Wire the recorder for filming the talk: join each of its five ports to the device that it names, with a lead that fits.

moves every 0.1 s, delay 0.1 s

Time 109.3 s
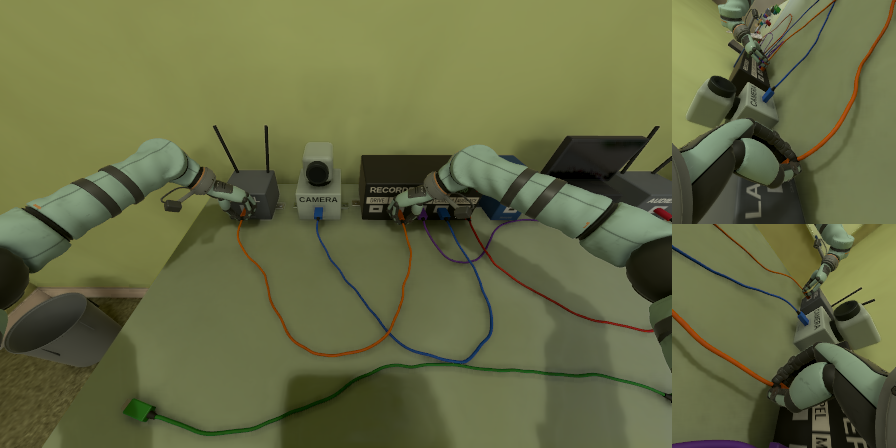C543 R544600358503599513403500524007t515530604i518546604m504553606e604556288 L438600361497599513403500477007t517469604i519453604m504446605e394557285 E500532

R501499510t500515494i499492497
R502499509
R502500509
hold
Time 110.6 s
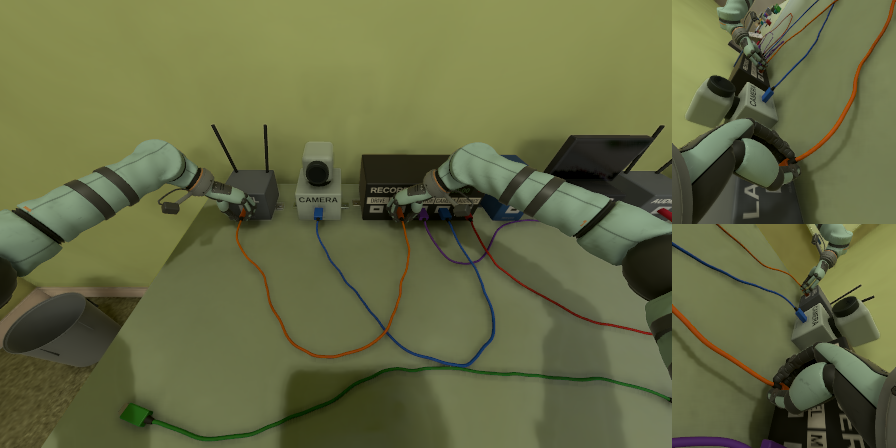C544 R544600358504599514403500524015t514527604i518552605m503557605e604556287 L438600359497599513403500477014t514472604i518448605m503443605e392556281 E500532

R500488494t500495500i500504500 L500492496t499506500i499496500m500498500
R502478489500501500500 L500487496t500502500
R510474480500504500500m500499500 L500483491
R521476474500508500500m500499500 L500481485
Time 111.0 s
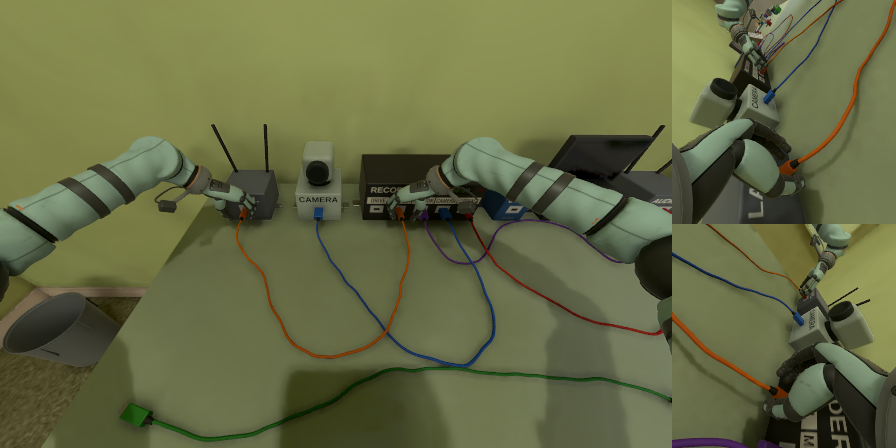C544 R544595356504599514403500525033t513517605i518562605m503562605e606553285 L438598358497599513403500476033t512483604i518438606m503438605e391555280 E500532

R531482478500513500500e526482475 L497480480500497500500
R538488487500517500500 L492482477500495500500e484485483
R536493493500518500500 L487486482500492500500
R531497495499518500500 L484490488500490500500
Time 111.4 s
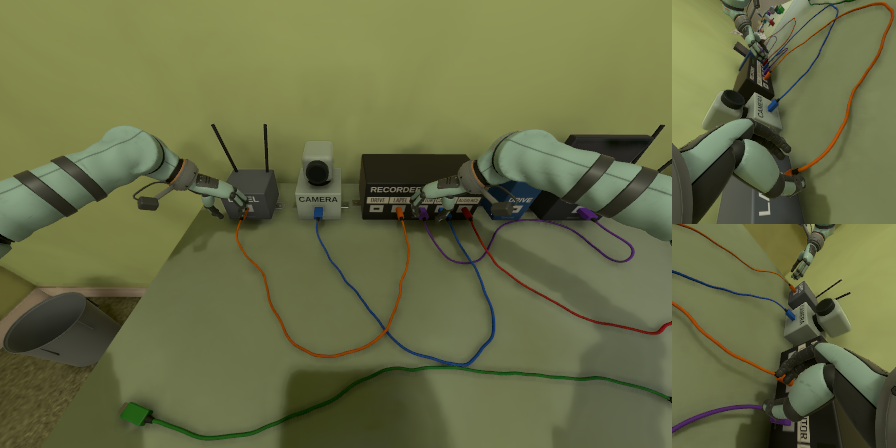C544 R557588348506599513410500543033t513517605i518562605m503561605e618545274 L436590350496599514404500472033t512484604i517438606m503438605e384549274 E500532

R527499496499518500500 L485495492499489500500
R525499497500518500500 L487497494499489499500
R524499497500517500500 L489498495500489500500
R523499497500517500500 L490499495500489500500
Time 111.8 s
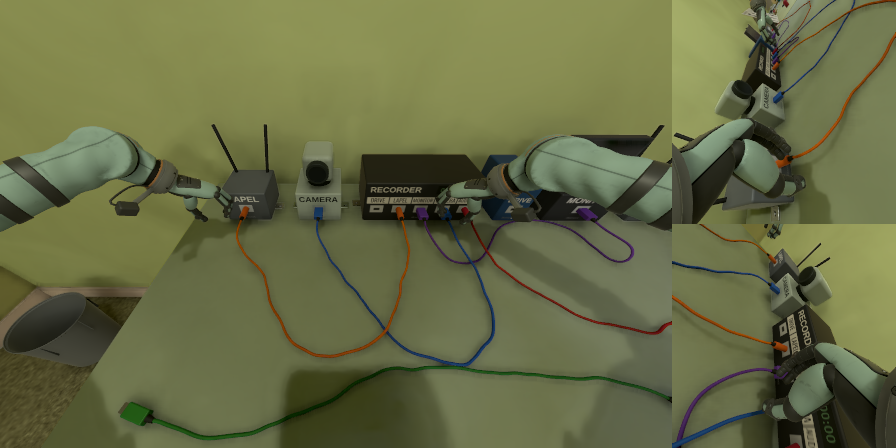C544 R570587346509599511425500567033t513517605i518562605m503561605e624542266 L430587346494599512410500457033t512484604i517438606m503438605e379545267 E500532

R523500497500518499500 L490500495500489500500
R523500497500518499500 L490500495500489500500
R522500497500518500500 L491500495500490500500
R521500497500518500500 L491500495500490500500
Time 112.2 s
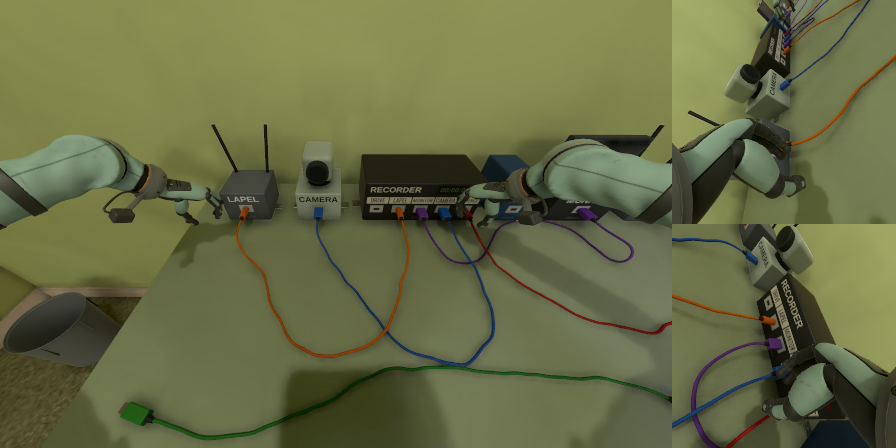C544 R580588345512599508446500584033t513517605i518562605m503561605e626539260 L425588345492599511419500442033t512484604i517438606m503438605e377543262 E500532

R521501498500518499500 L491501495500489500500
R521501498500518499500 L491501495500489500500
R521500497500518500500 L491501495500489500500
R521500497500517500500 L492501495500489500500
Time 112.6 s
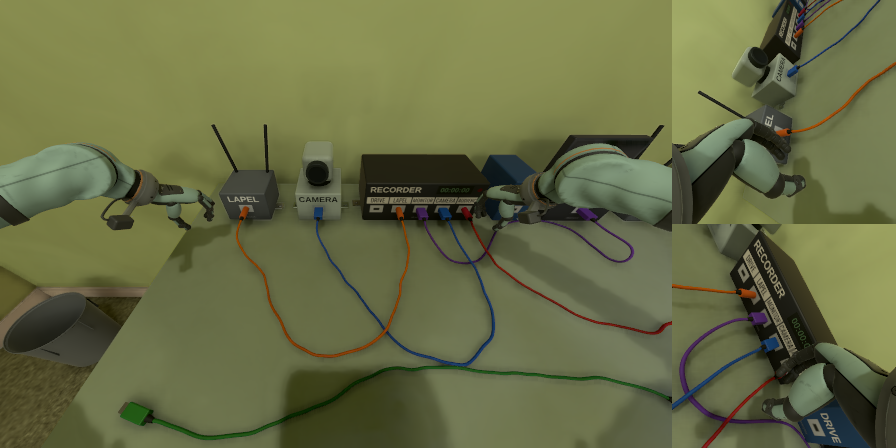C544 R590589345514599504472500596033t513517605i518562605m503561605e628538257 L421589343490599510429500429033t512484604i517438606m503438605e375541258 E500532

R520501497500517500500 L491501496500489500500
R520501498500518499500 L491501496501489500500
R521501498500518499500 L491501496501489501500
R520501497500518500500 L492501496500489500500
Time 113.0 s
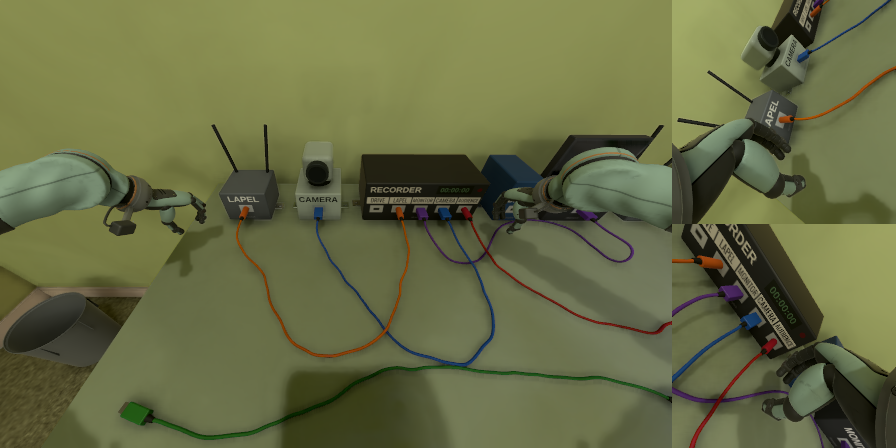C544 R599590344514599500499500600033t513517605i518562605m503561605e628537255 L417590341489599508443500418033t512484604i517438606m503438605e373539255 E500532

R520501497500518500500 L492501495500489500500
R520501498500518499500 L491501495500489500500
R520501498500517499500 L492501496500490500500
R519501498500517500500 L493501496500491500500
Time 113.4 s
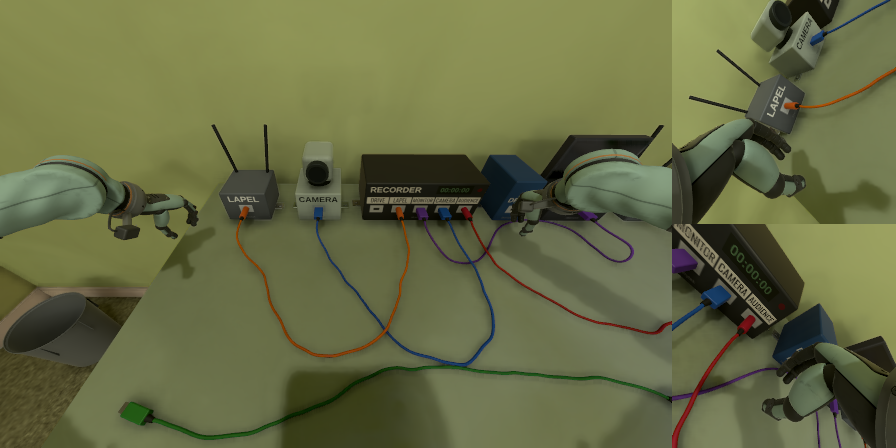C544 R608591343514599496527501596033t513517605i518562605m503561605e628537255 L413591340487599506458500409033t512484604i517438606m503438605e372538252 E500532

R516501498500515500500 L494501497500492500500
R513500498500512499500 L495500497500494500500
R507499498500507499500
hold
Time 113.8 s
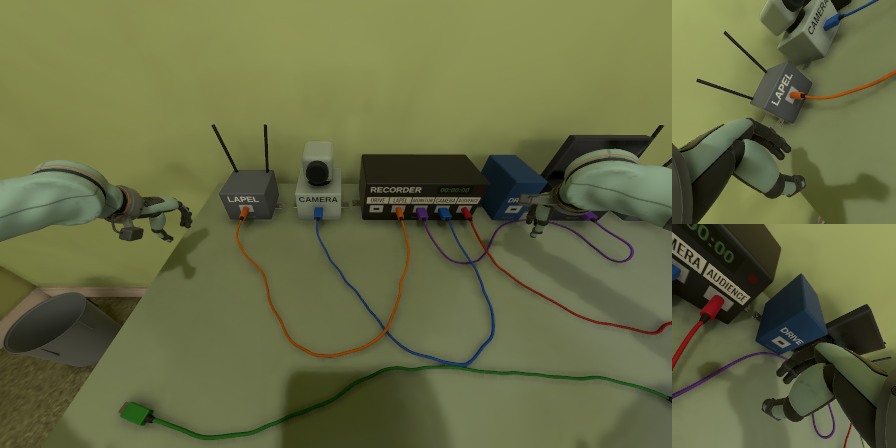C544 R616592342512599493548501588033t513517605i518562605m503561605e628538256 L410592339487599505469500405033t512484604i517438606m503438605e372537251 E500532

hold
R500499499 B499500500
B494499500
B485496500
